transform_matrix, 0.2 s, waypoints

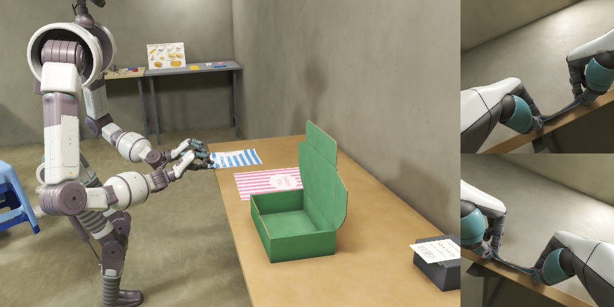R 525 -31 13, 91 21 -37, 37 0 93, 0, tips 21 49 155, 25 66 156, 9 54 91. L 517 98 12, 91 -17 -37, -38 0 -93, 0, tips 21 -49 154, 25 -68 156, 9 -55 92. Base. Camera 432 -1623 666, 11 93 -36, 99 -14 -5
right matrix: -0.194 0.374 0.907 0.525 0.978 0.003 0.208 -0.031 0.075 0.927 -0.367 0.013; gripper: 0.000; thumb: 0.021 0.049 0.155; index: 0.025 0.066 0.156; middle: 0.009 0.054 0.091
left matrix: -0.157 -0.376 0.913 0.517 -0.985 -0.004 -0.171 0.098 0.068 -0.927 -0.370 0.012; gripper: 0.000; thumb: 0.021 -0.049 0.154; index: 0.025 -0.068 0.156; middle: 0.009 -0.055 0.092
base: 0.000 0.000 0.000

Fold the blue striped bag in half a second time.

right thumb: 0.022 0.062 0.151; index: 0.026 0.057 0.153; middle: 0.009 0.054 0.088
left matrix: -0.157 -0.378 0.912 0.518 -0.985 -0.004 -0.171 0.098 0.069 -0.926 -0.372 0.012; thumb: 0.022 -0.059 0.152; index: 0.025 -0.058 0.153; middle: 0.009 -0.053 0.089
